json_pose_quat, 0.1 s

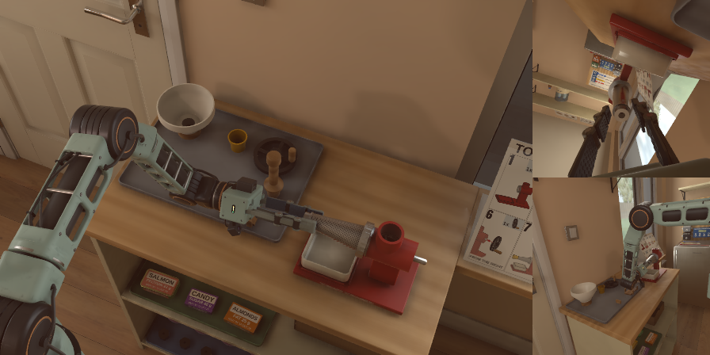R 612 -46 140, 47 -88 7, 74 35 -58, 47. Base. Camera 73 -529 1346, 37 43 -83, 75 -66 0
{"arm": {"position": [0.612, -0.046, 0.140], "rotation": [0.484, 0.154, 0.663, -0.550], "gripper": 0.047}, "base": [0.000, 0.000, 0.000]}

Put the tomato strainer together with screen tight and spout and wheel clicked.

{"arm": {"rotation": [0.389, 0.045, 0.679, -0.621], "gripper": 0.026}}
